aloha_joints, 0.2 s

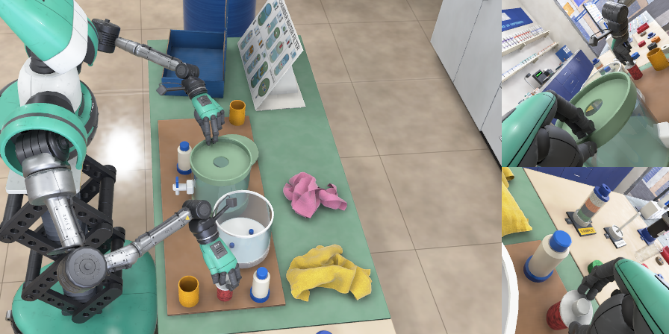R joints 26 58 -44 111 19 -91 97, 448 -344 98, 0 -1 -100, 57 -82 1, 37, tips 15 21 124, 23 73 126, 6 72 125, -10 40 66, -21 39 60. L joints 21 56 -35 116 93 -39 -42, 431 92 192, 18 -40 -90, -38 81 -43, 0, tips 15 -38 123, 25 -52 125, 7 -54 125, -10 -43 56, -22 -42 51. Torso joints 319. Base. Camera 347 -1291 1536, 11 68 -72, 99 -10 5
[0.368, 0.982, -0.606, 2.021, 1.617, -0.673, -0.730, 0.00, 0.015, -0.038, 0.123, 0.025, -0.052, 0.125, 0.007, -0.054, 0.125, -0.010, -0.043, 0.056, -0.022, -0.042, 0.051, 0.453, 1.007, -0.764, 1.939, 0.331, -1.592, 1.688, 0.39, 0.015, 0.021, 0.124, 0.023, 0.073, 0.126, 0.006, 0.072, 0.125, -0.010, 0.040, 0.066, -0.021, 0.039, 0.060, 0.319, 0.000, 0.000, 0.000]

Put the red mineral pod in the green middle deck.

[0.366, 0.981, -0.605, 2.019, 1.621, -0.672, -0.734, 0.01, 0.021, -0.070, 0.107, 0.019, -0.036, 0.118, 0.005, -0.037, 0.114, -0.011, -0.043, 0.055, -0.021, -0.042, 0.051, 0.452, 1.007, -0.764, 1.940, 0.331, -1.592, 1.689, 0.36, 0.015, 0.023, 0.124, 0.023, 0.070, 0.126, 0.006, 0.071, 0.125, -0.010, 0.040, 0.065, -0.021, 0.039, 0.059, 0.319, 0.000, 0.000, 0.000]
